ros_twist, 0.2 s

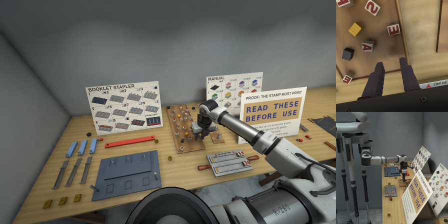R 651 -137 861, -1 0 -100, 25 -97 0, 28. Base. Camera 252 7 1428, 72 6 -69, 8 -100 0

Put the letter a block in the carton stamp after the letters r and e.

twist: {linear: {x: 0.070, y: 0.132, z: -0.023}, angular: {x: -0.01, y: -0.01, z: -0.97}}
gripper: {position: 0.028}
cmd_vel: {linear: {x: 0.000, y: 0.000}, angular: {z: 0.00}}
